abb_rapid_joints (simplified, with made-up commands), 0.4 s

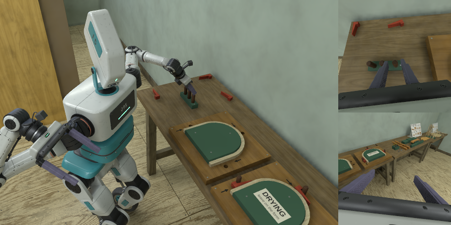R joints 113 125 -36 135 -54 89 22, 242 -387 403, 86 11 -50, 8 -99 -8, 128. L joints 98 123 -92 139 -121 85 71, 271 569 123, 31 46 -83, 83 -56 0, 40. Torso joints 303. Base. Camera 744 -891 1157, -31 72 -62, 91 41 3
T_ROB_R: MoveAbsJ [113.3,125.1,-35.7,135.2,-54.2,88.7,21.7], v10, fine, tool0;
T_ROB_R: g_MoveTo 128.0;
T_ROB_L: MoveAbsJ [98.0,123.4,-92.0,138.9,-121.3,85.0,71.1], v10, fine, tool0;
T_ROB_L: g_MoveTo 40.3;
Set_torso [302.9];
Set_base [0.0,0.0,0.0];

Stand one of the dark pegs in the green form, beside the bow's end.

T_ROB_L: MoveAbsJ [97.3,123.2,-93.8,138.3,-122.9,83.3,71.7], v30, fine, tool0;
Set_base [-0.1,0.1,0.0];
